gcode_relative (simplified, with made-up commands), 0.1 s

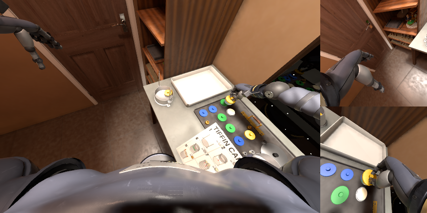R 495 -449 945, 0 0 -100, 99 14 0, 2, tips 15 35 124, 16 58 126, 7 45 63, -10 42 56, -22 41 51. L 480 400 1243, 0 0 -100, -100 0 0, 96, tips 15 12 123, 21 -106 124, 4 -106 125, -13 -107 122, -28 -104 102. Base. Camera 117 -1 1484, 51 0 -86, 0 -100 0

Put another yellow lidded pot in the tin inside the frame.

T1 G91 G1 X18.6 Y14.1 Z4.4 A0.0 B0.1 C3.5 S0.1
T1 M100 (little) -0.5 1.3 -0.1
